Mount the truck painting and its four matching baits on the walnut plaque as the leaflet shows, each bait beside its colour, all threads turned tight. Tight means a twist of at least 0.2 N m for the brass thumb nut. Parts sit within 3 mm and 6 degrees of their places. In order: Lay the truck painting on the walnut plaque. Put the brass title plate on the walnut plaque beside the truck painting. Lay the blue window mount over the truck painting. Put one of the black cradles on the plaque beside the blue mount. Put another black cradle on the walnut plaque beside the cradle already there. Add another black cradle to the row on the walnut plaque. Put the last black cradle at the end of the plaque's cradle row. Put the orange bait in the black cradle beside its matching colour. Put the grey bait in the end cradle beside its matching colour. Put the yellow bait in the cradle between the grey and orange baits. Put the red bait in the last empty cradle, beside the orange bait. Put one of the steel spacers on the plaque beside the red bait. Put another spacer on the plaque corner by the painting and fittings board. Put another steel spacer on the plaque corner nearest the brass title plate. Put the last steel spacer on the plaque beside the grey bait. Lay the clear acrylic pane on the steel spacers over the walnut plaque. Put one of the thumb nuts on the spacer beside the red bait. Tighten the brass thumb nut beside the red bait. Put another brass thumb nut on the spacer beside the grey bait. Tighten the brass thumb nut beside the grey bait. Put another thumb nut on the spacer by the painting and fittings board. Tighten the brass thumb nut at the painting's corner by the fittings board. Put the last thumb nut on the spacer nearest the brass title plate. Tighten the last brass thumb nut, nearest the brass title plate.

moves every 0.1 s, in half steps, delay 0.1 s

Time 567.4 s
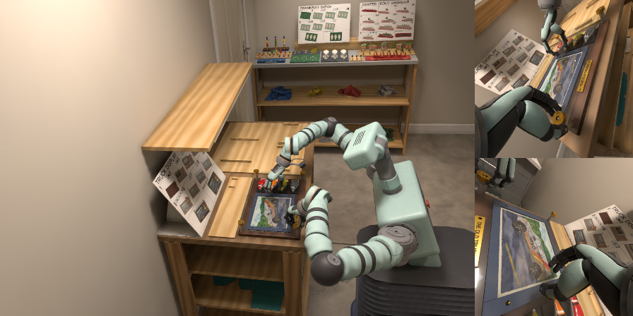C532 R511758590499600500412499453030t513519603i520563605m505562605e581724656 L526758532500600500575500433021t512479604i521446606m506444605e538718442

L501498502498520499500i499501500m500505500
L501500502500530500500t501496499i499504498m500501499
L502500501500532500500t501485496i498509497m499505497
L502500501500532500500t502476492i498514495m499510495
L500498500500532500500t502474491i497516495m499512495
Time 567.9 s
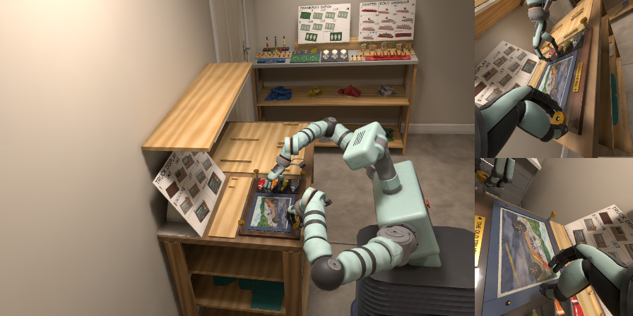C532 R511758590499600500412499453030t513519603i520563605m505562605e581724656 L526758533500600500558500418017t513477604i520447606m505448605e538722440

L500498500500532500500i497516494m500511495
L499498502500534500500i497517494
L499500502500534500500
L501500502500532500500t498476490
L501498502498532499500
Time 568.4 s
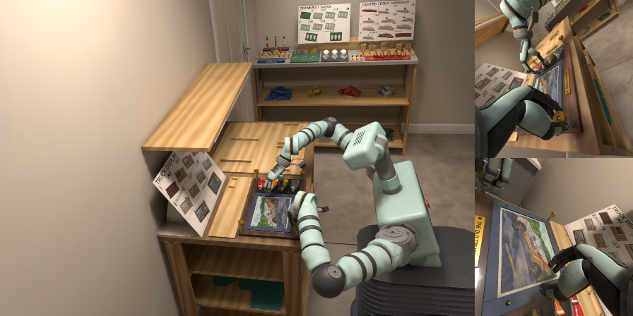C532 R511758590499600500412499453030t513519603i520563605m505562605e581724656 L526758532499600500530500405015t517476604i521448606m505450604e538727438

L501498502498532499500
L501500502500532500500
L501500502500534500500t496476491m500509496
L499498502498534499500
L499498502498534499500t494476490m500508496
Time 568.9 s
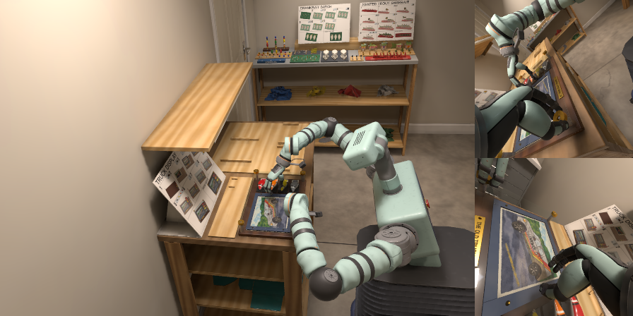C532 R511758590499600500412499453030t513519603i520563605m505562605e581724656 L526758533500600500499500400014t518476604i521448606m504450604e536731440

L501500502500532500500
L501500502500532500500
L499500502500534500500t492476490
L499500502498534499500
L499500502498522499500
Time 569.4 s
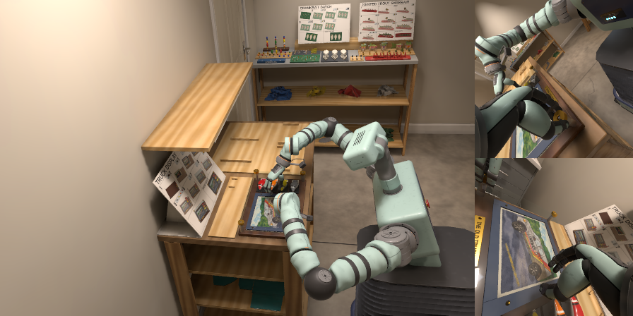C532 R511758590499600500412499453030t513519603i520563605m505562605e581724656 L526758533500600500468500405014t518476604i521447606m504451604e532734445

L499500502500500500500t490476490i497517493
L502500501500490500500
hold
Lt489476490m501507497
L499498502498500501500
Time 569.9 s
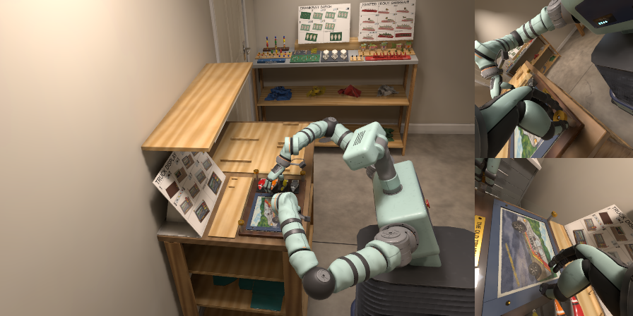C532 R511758590499600500412499453030t513519603i520563605m505562605e581724656 L526758533500600500468500405014t517476604i522448606m504451604e533734444

hold
L501498502500502500500
L502500501500496500500t495487496i497509497m500504498
L502500501500484500500t500498500i500501500m500501500
L504498501500470500500t501501500i500499500m500499500
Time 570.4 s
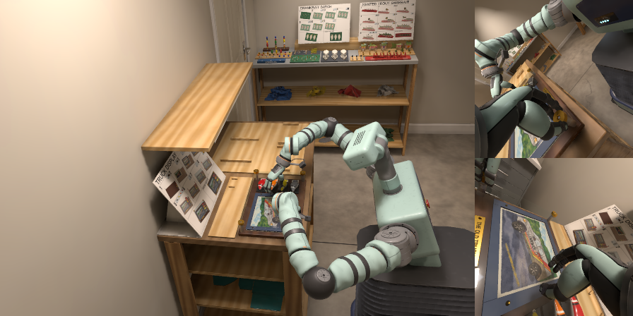C532 R511758590499600500412499453030t513519603i520563605m505562605e581724656 L526758533500600500472500404015t515476604i521447606m504450605e533733443

L504500501500450500500t501501500i500498500m500499500
L502500501500436500500t501501500i500498500m500498500
L502500501500432500500t501502500i500497500m500498500
L500498500500432500500t499506500i500491500m501492500
L499498502500432500500t498506500i500490500m501491500
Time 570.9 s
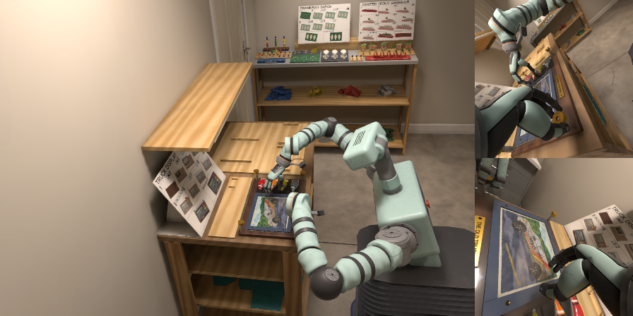C532 R511758590499600500412499453030t513520603i520563605m505562605e581724656 L526758533500600500525500403022t516480605i522445606m504446605e538726438

L499498502499432502500t497502500i499491499m501493500
L499500502500432500500i498498499m501497500
L499498502500444500500t499498500i498501500m501500500
L499498502499472502500i499503500
hold
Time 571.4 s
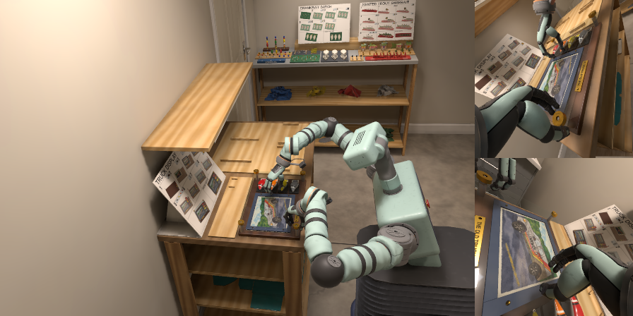C532 R511758590499600500412499453030t513520603i520563605m505562605e580724656 L526758533500600499574500433032t513483605i520437605m505439605e538718443

hold
L502496501502500499500t500497500i500501500m500502500
Lt499495500i500504500m500505500
hold
L501498502500502500500t500495500i500504500m500505500
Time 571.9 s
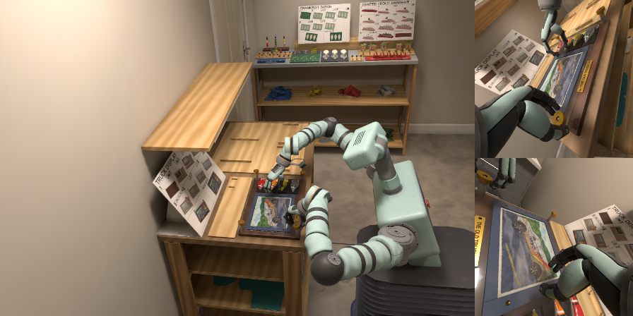C532 R511758590499600500412499453030t513519603i520563605m505562605e581724656 L526758533500600501575500434025t513479605i520441605m506442605e538718442

L501498502500514500500t500495500i500504500m500505500
L500498500500528500500t500500499i500504500m500502500
L500498500500532500500t500501500i500504501m500499500
L499500502500532500500t500498499i500499500m500501499
L499500502501534498500t501487497i499503499m500506498
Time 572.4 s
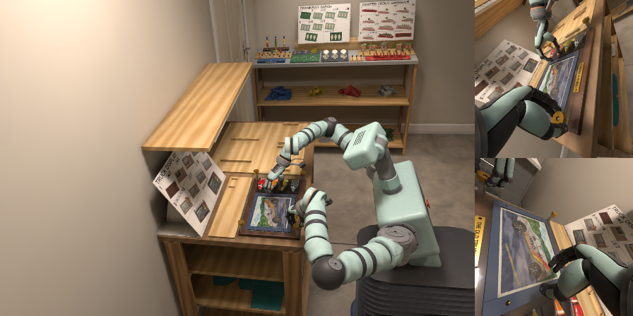C532 R511758590499600500412499453030t513519603i520563605m505562605e581724656 L526758533500600500560501420021t513478605i520446606m506444606e539722439

L500498500501534498500t502479494i499507497m499510497
L499498502500532500500t501482495m499508497
L497498503500532500500t500481493i499508497m499510496
L498498501500534500500t499478492i499508497m500510496
L499498502500532500500t498476491i499510497m500510496
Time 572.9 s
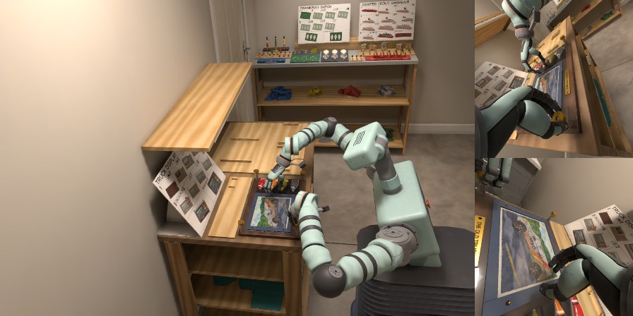C532 R511758590499600500412499453030t513520603i520563605m505562605e581724656 L526758532500600501531500405016t517475604i520446605m505447605e538726438

L499498504500532500500t497474489i499512496m500511495
L499498504500530500500t495474489e495506505
L499498502500510500500
L499498502500490500500t492475489
L499498502498490499500
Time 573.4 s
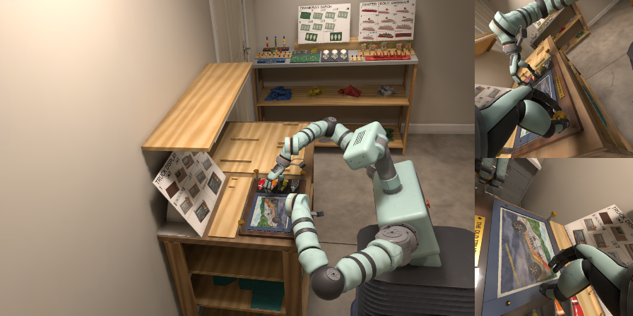C532 R511758590499600500412499453030t512519603i520563605m505562605e581724656 L526758532500600501513501401014t520474604i520446605m504448604e538727438

hold
L499498502500500500500t491475489
hold
L499498502500498500500t497482494i499509498m500507497
L501498502500488500500t497493498i500503499m500503499
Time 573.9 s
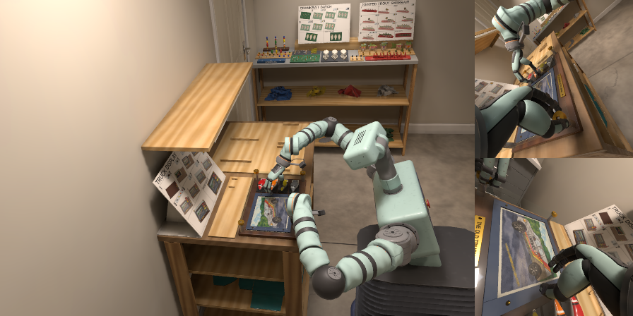C532 R511758590499600500412499453030t512519603i520563605m505562605e581724656 L526758532500600501517500401015t519474604i520446605m504448605e538727438

L501496502500482500500t500501500i500499500m500499500
L501490502500488500500t500501500
L501480502500496500500t500501500i500498500m500499500
L501472502t500502500i500497500m500498500
L501470502t499506500i500494500m500494500
